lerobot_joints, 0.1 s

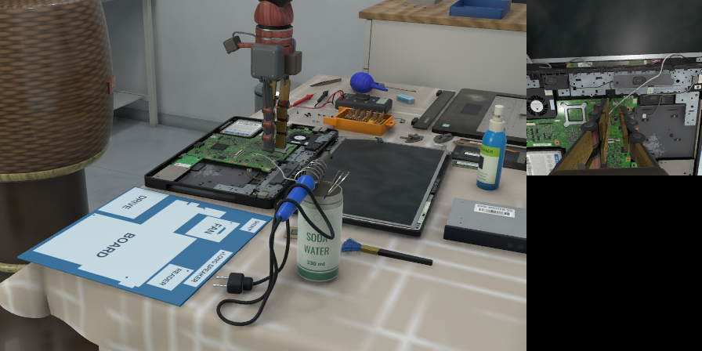R joints 25 34 35 88 1 24 -2, 532 -227 58, -1 1 -100, -40 -92 -1, 15. Torso joints 265. Base. Camera 489 -1345 457, 2 92 -39, 100 -2 1
{"j1.pos": 24.6, "j2.pos": 33.8, "j3.pos": 35.4, "j4.pos": 87.6, "j5.pos": 1.0, "j6.pos": 23.6, "j7.pos": -2.1, "grip.pos": 11, "t1.pos": 265.0, "forward.pos": 0.0, "left.pos": 0.0, "turn_left.pos": 0.0}

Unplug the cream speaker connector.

{"j1.pos": 24.8, "j2.pos": 35.7, "j3.pos": 35.8, "j4.pos": 86.4, "j5.pos": 1.1, "j6.pos": 22.6, "j7.pos": -1.9, "grip.pos": 11, "t1.pos": 265.0, "forward.pos": 0.0, "left.pos": 0.0, "turn_left.pos": 0.0}
